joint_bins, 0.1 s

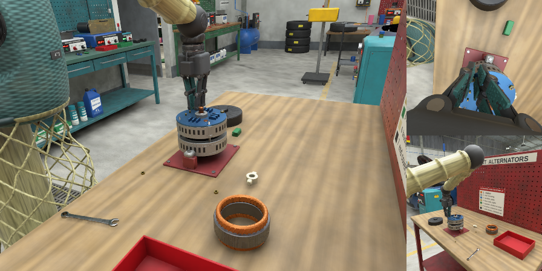R joints 119 35 50 110 -74 -63 -3, 696 -134 149, 1 -1 -100, 91 -41 1, 9. Torso joints 701. Camera 802 -954 424, -10 90 -42, 100 9 -4

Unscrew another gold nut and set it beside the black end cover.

126 130 131 129 126 126 91 15 128
